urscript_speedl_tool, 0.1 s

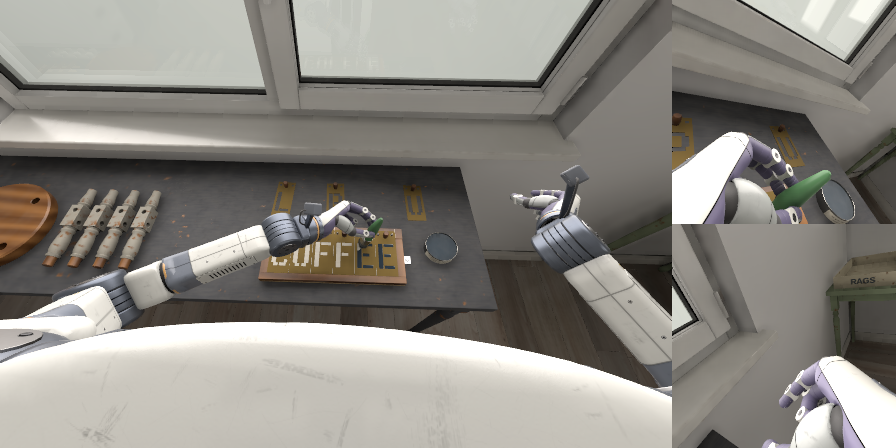R 431 482 352, -15 64 75, 98 0 19, 21, tips 15 22 124, 15 72 125, 6 43 74, -10 40 66, -22 39 60. L 85 561 311, 88 43 -22, -19 -10 -98, 15, tips 14 -31 125, 24 -60 126, 6 -62 125, -10 -43 56, -22 -42 51. Base. Head 4 60. Camera 1438, 0 87 50, 100 0 0

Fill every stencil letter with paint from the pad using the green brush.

speedl(in_tool([0.000, 0.000, 0.000, 0.00, 0.00, 0.00]), a=5) # right
rq_move(200) # right
set_thumb([0.000, 0.000, 0.000]) # right
set_index([0.000, 0.000, 0.000]) # right
set_middle([0.000, 0.000, 0.000]) # right
set_ring([0.000, 0.000, 0.000]) # right
set_little([0.000, 0.000, 0.000]) # right
speedl(in_tool([-0.028, 0.037, -0.052, 0.00, 0.00, 0.00]), a=5) # left
rq_move(254) # left
set_thumb([0.000, 0.000, 0.000]) # left
set_index([0.000, 0.000, 0.000]) # left
set_middle([0.000, 0.000, 0.000]) # left
set_ring([0.000, 0.000, 0.000]) # left
set_little([0.000, 0.000, 0.000]) # left
set_base([0.000, 0.000, 0.00])
set_head([0.00, 0.00])
